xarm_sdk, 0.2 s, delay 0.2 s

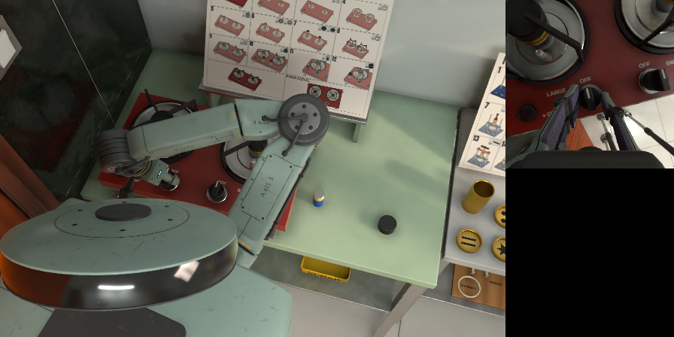R 460 240 862, 34 -4 -94, -12 -99 0, 36. Base. Camera 32 -237 1918, 43 24 -87, 41 -91 -5
arm.set_servo_cartesian([459.7, 239.9, 862.3, 179.9, -19.8, -7.0])
arm.set_gripper_position(256)
base.move(0.0, 0.0, 0.0)

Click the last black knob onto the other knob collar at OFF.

arm.set_servo_cartesian([459.5, 239.9, 845.2, 180.0, -19.8, -7.0])
arm.set_gripper_position(0)
base.move(-0.1, -0.2, 0.0)
